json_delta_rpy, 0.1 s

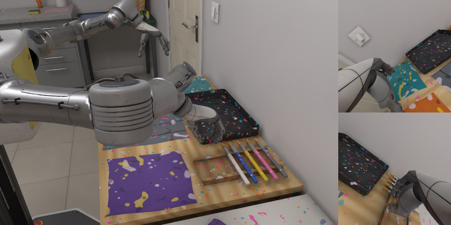R 650 -179 881, 14 0 -99, 99 -1 14, 21, tips 16 32 134, 25 69 135, 6 69 135, -11 70 131. L 578 347 1007, 0 0 -100, -100 0 0, 104, tips 9 10 133, 25 -112 135, 7 -113 135, -11 -113 131. Base. Camera 375 -924 1427, 18 85 -49, 97 -22 -4

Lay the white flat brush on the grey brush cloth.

{"right": {"position": {"x": 12.4, "y": -12.5, "z": -2.3}, "rotation": {"roll": 0.1, "pitch": -0.2, "yaw": -0.2}, "grip": 0.20}}
